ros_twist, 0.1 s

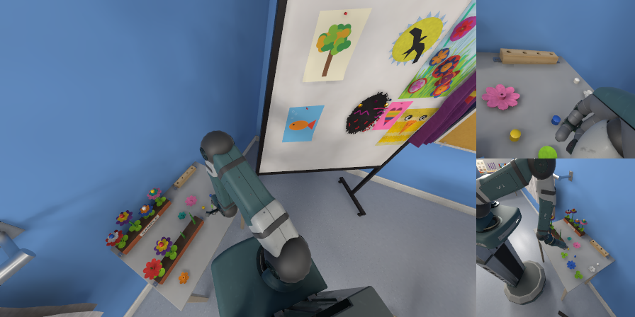R 444 159 94, 4 35 -94, 99 -12 0, 14, tips 17 27 107, 17 67 107, 6 43 74. Base. Camera 15 148 962, 64 -21 -74, -32 -95 0

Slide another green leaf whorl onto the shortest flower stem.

twist: {linear: {x: 0.061, y: -0.042, z: -0.178}, angular: {x: 0.09, y: 0.01, z: -0.18}}
gripper: {position: 0.014}
thumb: {thumb_x: 0.000, thumb_y: 0.000, thumb_z: 0.000}
index: {index_x: 0.000, index_y: 0.000, index_z: 0.000}
middle: {middle_x: 0.000, middle_y: 0.000, middle_z: 0.000}
cmd_vel: {linear: {x: 0.000, y: 0.000}, angular: {z: 0.00}}
